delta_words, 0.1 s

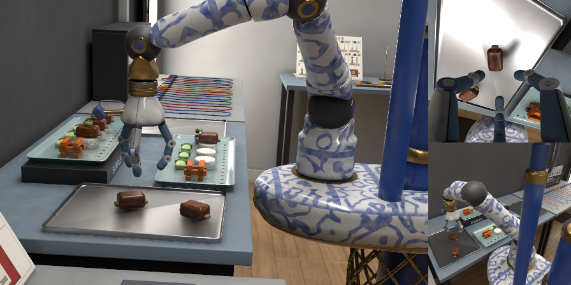R -133 358 1150, 1 100 -1, 17 0 99, 59, tips 0 -38 147, 33 19 146, -32 19 146. Base. Camera 450, 1 26 97, 100 -5 0

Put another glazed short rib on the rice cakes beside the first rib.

R left 6 down 4 near 13 tipaway 0t500499500i501501500m500500500 B500500500
